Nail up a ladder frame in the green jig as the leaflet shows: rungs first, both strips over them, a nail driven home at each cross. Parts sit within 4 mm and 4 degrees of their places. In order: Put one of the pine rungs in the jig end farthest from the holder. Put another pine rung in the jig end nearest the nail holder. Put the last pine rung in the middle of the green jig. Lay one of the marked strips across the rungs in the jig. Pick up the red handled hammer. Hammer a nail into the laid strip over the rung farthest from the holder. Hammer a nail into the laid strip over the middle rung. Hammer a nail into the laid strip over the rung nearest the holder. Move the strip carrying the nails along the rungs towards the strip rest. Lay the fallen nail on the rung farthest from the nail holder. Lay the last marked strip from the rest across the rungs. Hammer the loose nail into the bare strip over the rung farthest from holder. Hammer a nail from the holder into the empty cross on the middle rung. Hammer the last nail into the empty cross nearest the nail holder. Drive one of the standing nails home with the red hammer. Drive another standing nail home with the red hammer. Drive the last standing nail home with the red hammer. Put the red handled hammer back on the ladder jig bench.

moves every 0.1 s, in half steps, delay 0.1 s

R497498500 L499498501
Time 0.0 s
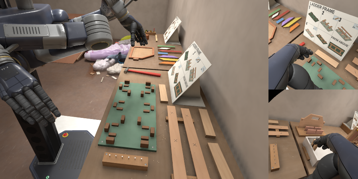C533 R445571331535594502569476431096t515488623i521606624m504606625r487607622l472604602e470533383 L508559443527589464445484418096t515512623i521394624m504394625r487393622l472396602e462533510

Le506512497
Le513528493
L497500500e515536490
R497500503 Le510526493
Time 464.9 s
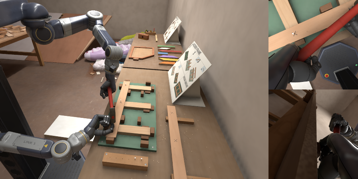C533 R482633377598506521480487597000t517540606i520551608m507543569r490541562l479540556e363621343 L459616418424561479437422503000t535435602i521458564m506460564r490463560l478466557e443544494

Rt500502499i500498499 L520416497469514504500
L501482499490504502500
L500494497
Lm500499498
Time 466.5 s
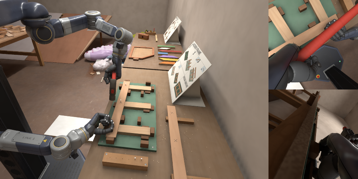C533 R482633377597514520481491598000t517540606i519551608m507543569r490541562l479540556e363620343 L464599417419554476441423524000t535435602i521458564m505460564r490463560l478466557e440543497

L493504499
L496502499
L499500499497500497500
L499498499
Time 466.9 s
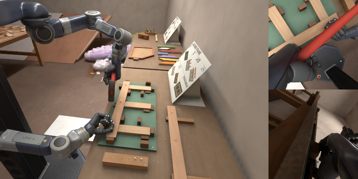C533 R482633377597514520481491598000t517540606i519551608m507543569r490541562l479540556e363620343 L464600417420555477441423524000t535435602i521458564m506460564r490463560l478466557e440543497

Lm499499498
hold
Li500499496
L494512500503498497500
L469594506527484492500e504500496
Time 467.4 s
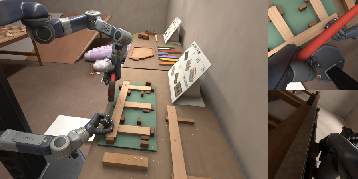C533 R482633377597514520481491598000t517540606i519551608m507543569r490541562l479540556e363620343 L463601417420555477440423523000t535435602i521458564m505460564r490463560l478466557e440543497

L441682510553466487500e525506477
L444660510548470488500e533514468
L499490499496502496500e494496503
L549340492452528507500e463488536
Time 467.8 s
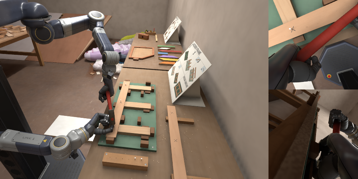C533 R482633377597514520481491598000t517540606i519551608m507543569r490541562l479540556e363621343 L455628419426565482435424491000t535435602i521459563m505460564r490463560l478466557e445544492

L555318489445532508500e474494525
L527400495466520504500i500499497e490496507
Ri500498499e501506499 L503472497e497504503
hold
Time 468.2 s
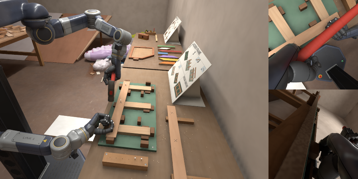C533 R482633377597514520481491598000t517540606i519551608m507543569r490541562l479540556e363621343 L463600417420556478441423523000t535435602i521458563m505460564r490463560l478466557e440542496

hold
Rt501502499 Lm501499498
hold
hold
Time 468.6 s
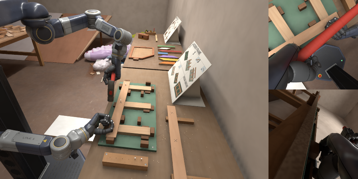C533 R482633377597514520481491598000t517540606i519551608m507543569r490541562l479540556e363621343 L463600417419555479441423523000t535435602i521458563m506460564r490463560l478466557e440542496

R499500499m500500501l500500501
Rr500500501
R499500499t501501500m500500502 Li500498498
Rr500500502l500500501
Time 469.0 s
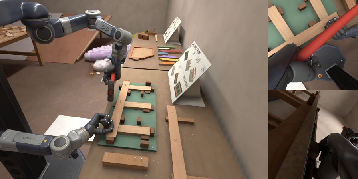C533 R482633377597514520481491598000t517540606i519551608m507543570r490541562l479540556e363621343 L463600417419555478441423523000t535435602i521458563m506460564r490463560l478466557e440542496

Lm500499498
Ri500499499m499501501l500500501
Lm499499498
hold
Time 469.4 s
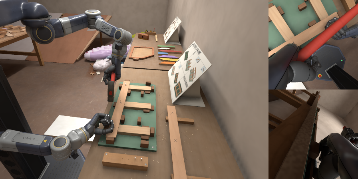C533 R482633377597514520481491598000t517540607i519551608m506543571r490541564l478540557e363621343 L463600417419555478441423523000t535435602i520458564m506460564r490463560l478466557e440542496

Rm500500501 Li500499497
L499498499r499493493l499493490
L482558502515488495500
L454652508545470490500e515506487
L437698509559464487500e540514464
